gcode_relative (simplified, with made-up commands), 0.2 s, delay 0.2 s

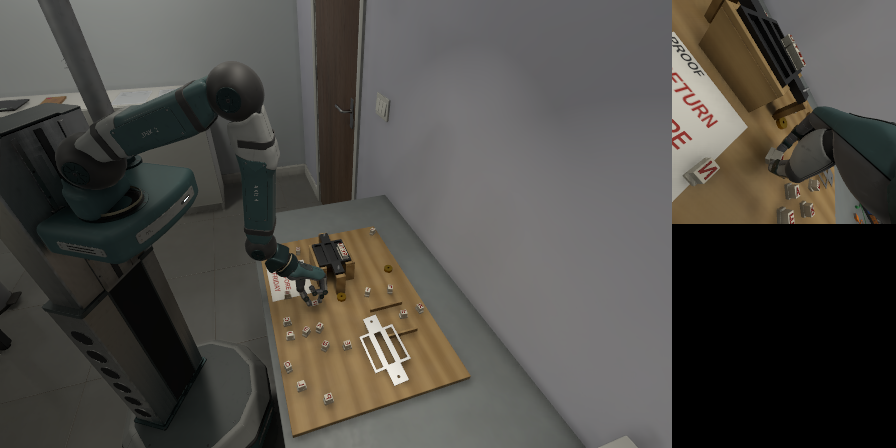R 482 90 49, 15 -23 -96, 85 53 0, 5, tips 15 33 125, 16 62 126, 6 44 71. Base. Camera 667 -475 773, -17 77 -61, 98 22 1

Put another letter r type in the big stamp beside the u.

G91 G1 X-0.5 Y0.9 Z0.5 A-5.4 B-4.7 C7.0 S1.7
